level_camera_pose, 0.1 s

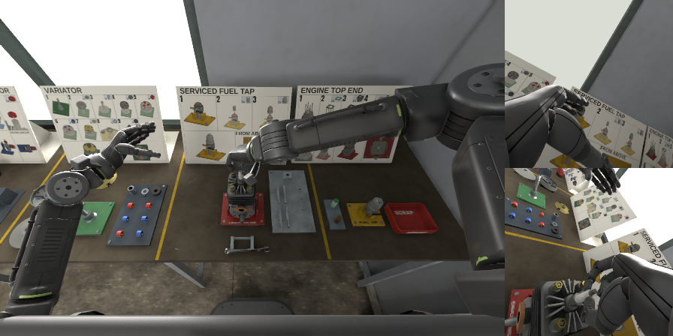R -31 459 327, 0 100 0, -77 0 64, 0, tips 10 31 90, 20 47 92, 5 37 60, -8 34 54, -18 33 48. L -255 375 376, 90 22 38, 35 17 -92, 81, tips 13 10 103, 18 -89 104, 3 -89 105, -11 -90 102, -24 -88 86. Base. Head 0 53. Camera 673, 0 80 60, 100 0 0
R492615332500600500423500564000t500500500i500500500m500500500r500500500l500500500 L436594344590522538535517408081t500500500i500500500m500500500r500500500l500500500 B500500500 E500500

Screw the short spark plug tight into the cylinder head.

Rt506507496i498493496m500500499
